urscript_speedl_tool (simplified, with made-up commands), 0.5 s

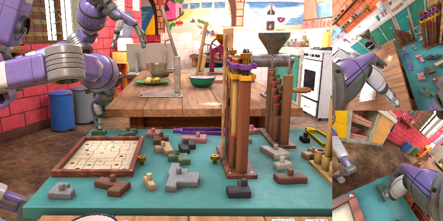R -261 332 1198, 0 100 0, -51 0 86, 2, tips 15 34 124, 16 58 125, 6 44 70, -10 40 61. L -145 34 1270, 0 100 0, -97 0 -23, 96, tips 15 12 123, 21 -106 124, 4 -106 125, -13 -107 122. Base. Camera 1128, 0 22 97, 100 1 0

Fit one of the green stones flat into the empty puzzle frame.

right: speedl(in_tool([0.006, -0.011, -0.061, 0.00, 0.00, 0.05]), a=5)
right: rq_move(254)
right: set_thumb([0.000, 0.000, 0.000])
right: set_index([0.000, 0.000, 0.000])
right: set_middle([0.000, 0.000, -0.008])
right: set_ring([0.000, 0.002, -0.007])
left: speedl(in_tool([0.000, 0.000, 0.000, 0.00, 0.00, 0.00]), a=5)
left: rq_move(0)
left: set_thumb([0.000, 0.000, 0.000])
left: set_index([0.000, 0.000, 0.000])
left: set_middle([0.000, 0.000, 0.000])
left: set_ring([0.000, 0.000, 0.000])
set_base([0.000, 0.000, 0.000])
